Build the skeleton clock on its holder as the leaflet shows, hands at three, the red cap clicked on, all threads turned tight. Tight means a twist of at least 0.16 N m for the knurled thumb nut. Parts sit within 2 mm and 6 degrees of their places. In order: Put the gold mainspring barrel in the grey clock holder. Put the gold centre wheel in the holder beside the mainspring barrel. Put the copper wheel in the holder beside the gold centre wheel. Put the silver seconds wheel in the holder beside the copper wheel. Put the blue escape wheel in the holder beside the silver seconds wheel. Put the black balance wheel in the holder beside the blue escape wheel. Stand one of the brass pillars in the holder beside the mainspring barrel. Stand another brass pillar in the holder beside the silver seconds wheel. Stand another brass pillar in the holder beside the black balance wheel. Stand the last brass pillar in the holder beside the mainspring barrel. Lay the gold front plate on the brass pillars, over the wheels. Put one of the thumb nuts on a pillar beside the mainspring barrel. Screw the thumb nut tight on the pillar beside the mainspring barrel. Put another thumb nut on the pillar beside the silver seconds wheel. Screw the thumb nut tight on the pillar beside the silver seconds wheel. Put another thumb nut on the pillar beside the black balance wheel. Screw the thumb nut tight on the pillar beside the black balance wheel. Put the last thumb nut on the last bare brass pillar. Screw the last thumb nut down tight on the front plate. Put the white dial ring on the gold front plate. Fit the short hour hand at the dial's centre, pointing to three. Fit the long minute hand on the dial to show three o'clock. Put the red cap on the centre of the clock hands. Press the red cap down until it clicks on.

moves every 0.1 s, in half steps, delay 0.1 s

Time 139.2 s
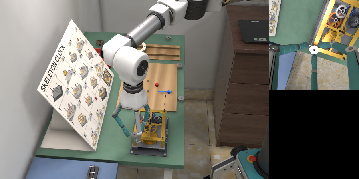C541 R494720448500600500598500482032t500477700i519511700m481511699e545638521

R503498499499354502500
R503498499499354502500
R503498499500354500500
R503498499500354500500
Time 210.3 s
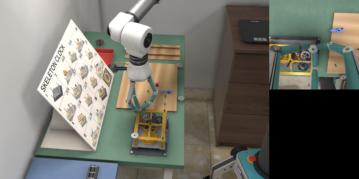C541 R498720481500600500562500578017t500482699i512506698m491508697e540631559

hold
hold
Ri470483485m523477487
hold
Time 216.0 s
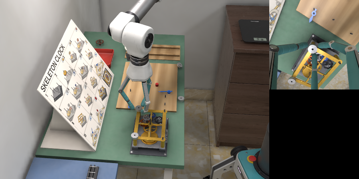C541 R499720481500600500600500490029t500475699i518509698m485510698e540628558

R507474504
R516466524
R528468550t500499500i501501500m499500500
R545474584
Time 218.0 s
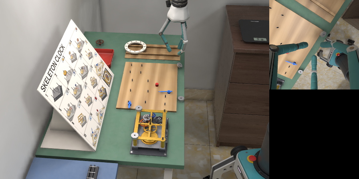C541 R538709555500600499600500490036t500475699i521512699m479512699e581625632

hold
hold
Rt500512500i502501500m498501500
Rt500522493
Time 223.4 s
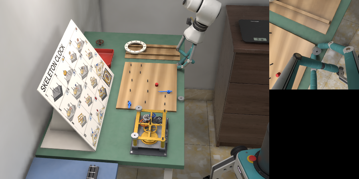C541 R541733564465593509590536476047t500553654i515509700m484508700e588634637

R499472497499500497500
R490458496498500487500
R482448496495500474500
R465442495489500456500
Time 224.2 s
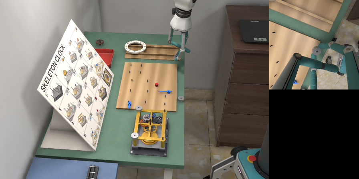C541 R536721563495600503596506474047t500553654i515510700m484508700e585630635

R455504489484502446500
R467540492487502459500
R478564494491500473500
R490570496
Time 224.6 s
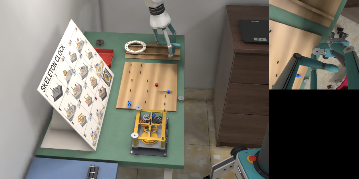C541 R530720561528596493592472475047t500553654i515510700m484508700e573630626

R498560499
R501536498500500500500
R503518499
hold
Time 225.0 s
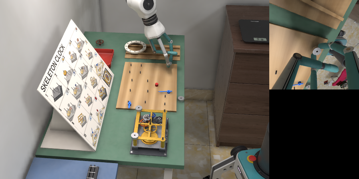C541 R529730560534594491590465476047t500553654i515510700m484508700e569634623

hold
hold
hold
R503500499
R503506499499500502500
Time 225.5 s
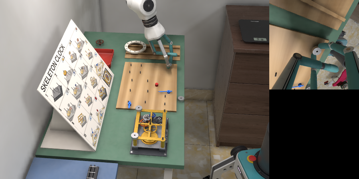C541 R529731560534594491591465476047t500553654i515510700m484508700e569635623

R503510499
R503510499
R503506499
hold
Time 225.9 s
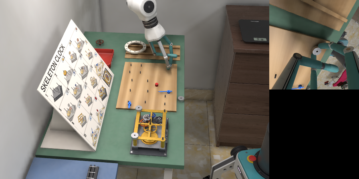C541 R529733560533594490591466476047t500553654i515510700m484508700e569635623

Rm506499499
Ri492499498
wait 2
Ri504502500m496502500
Ri503502499m497502499
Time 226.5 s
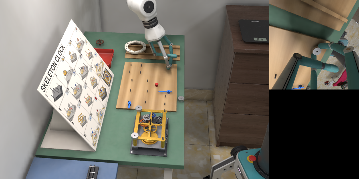C541 R529733560533594490591466476047t500553654i516510700m484508700e569636623

Ri503502499
Ri504502499m496502500
Ri506503501m493503501
R502498497i504502501m492504502
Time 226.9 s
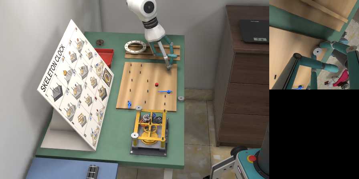C541 R529734560533594490591466476054t500553654i520513699m480510699e569636623

Rm491504502
Rm493503501
Rm496502501
Rm500499500
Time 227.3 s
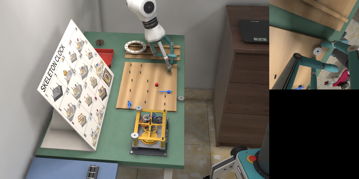C541 R529734560533594490591466476063t500553654i523514700m471515701e569636623

Rm506497499
Rm508496498
Rm508496498
Rm507497499
R503494499m500500501e503490499
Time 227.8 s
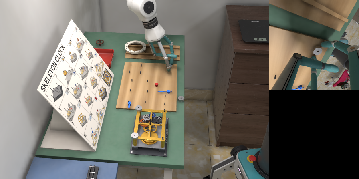C541 R529734560533594490591466476058t500553654i523514700m478511699e569636623

R503486499m497501501
R503474499m493503501
R504464498i501500500m496503500
R501458498
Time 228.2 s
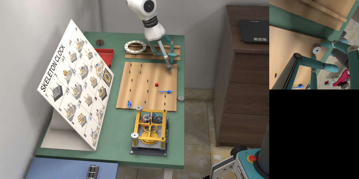C541 R529732560533594490591466476059t500553654i523514700m477512700e569634622

R501458498
R501466498i501500500
hold
hold
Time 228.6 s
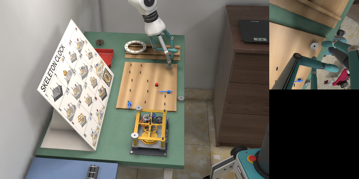C541 R529726560533594490591466476061t500553654i524514700m475514700e570632623

hold
hold
R507498497503500507500t500441542i493496500m507496500
R509500496503500514500t500427544i497498499m504499499
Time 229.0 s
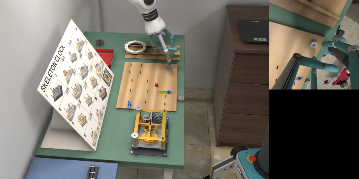C541 R529725560533594490591466476060t500552656i525514700m475514700e570632623

R515500495508500526500
R518502494510498534500t500470508m499501500
R520504494512498538500
R519504493510498537500
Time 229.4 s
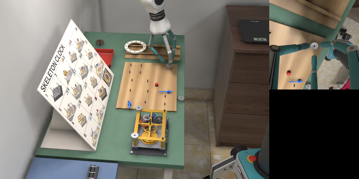C541 R530726560519598495595480475035t500478699i521512699m479513699e573630626

R518504494509500531500
R513500494506500525500
R509500496505500515500
R505498496
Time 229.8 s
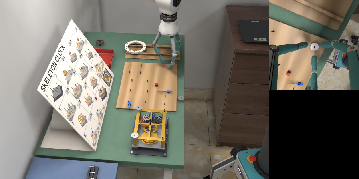C541 R531727560502600499597498475037t500475700i521512699m478513700e578629630

R502498497501500503500
hold
hold
hold
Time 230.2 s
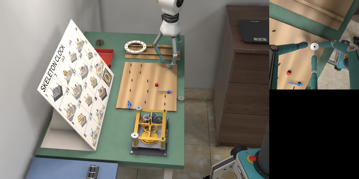C541 R531727560500600500597500475037t500475700i521512699m478513700e579629630

R503508499e500498500
R504520500
R504526500
R504526500
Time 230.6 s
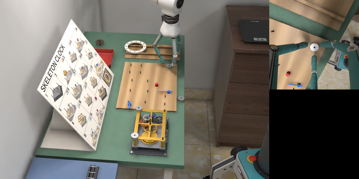C541 R531729560500600500597500475037t500475700i521512699m478513700e578629630

R503516499
R503508499
hold
hold
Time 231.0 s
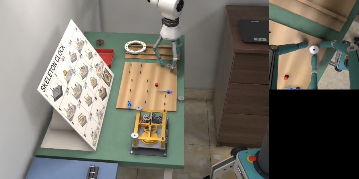C541 R532732560500600500597500475037t500475700i521512699m478513700e578630630

hold
Rt500503500i498499501m502498500
Rt500506500i493496501m507496500
Ri492495500m504497500
Rt500506500i495497500m505498500
Rt500502499i498499499
